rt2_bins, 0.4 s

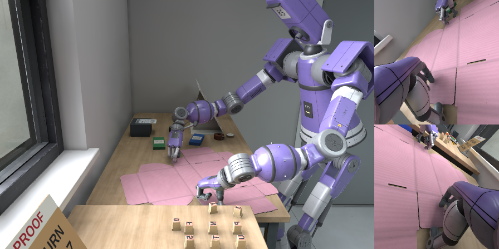R 587 -183 -1, 5 8 -100, 48 87 9, 30, tips 15 15 107, 16 77 108, 6 44 74, -10 40 66. L 583 183 -1, 5 -7 -100, -51 86 -8, 31, tips 14 -15 107, 16 -77 108, 6 -44 74, -10 -40 66. Base. Camera 945 968 569, -32 -90 -31, -95 33 2

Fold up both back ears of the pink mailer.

0 128 131 128 128 128 128 178 129 129 128 128 128 128 128 128 128 128 128 128 128 125 128 128 128 128 178 129 127 127 128 128 128 128 128 128 128 128 128 128 128 128
